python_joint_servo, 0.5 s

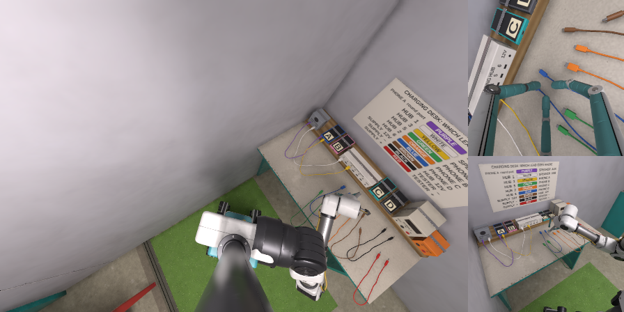R joints -25 21 22 133 6 -88 -138, 335 -556 90, 38 -41 -83, -56 61 -56, 23, tips 0 -18 199, 16 9 199, -16 9 199. Torso joints 488. Base. Camera 27 4 1143, 35 9 -93, 24 -97 0
arm.servo_j([-0.439, 0.372, 0.389, 2.323, 0.106, -1.529, -2.401])
arm.gripper.move(0.023)
arm.move_thumb(0.000, -0.018, 0.199)
arm.move_index(0.016, 0.009, 0.199)
arm.move_middle(-0.016, 0.009, 0.199)
torso.move(0.488)
base.move(0.000, 0.000, 0.000)

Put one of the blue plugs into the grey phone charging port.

arm.servo_j([-0.383, 0.400, 0.373, 2.183, 0.108, -1.457, -2.394])
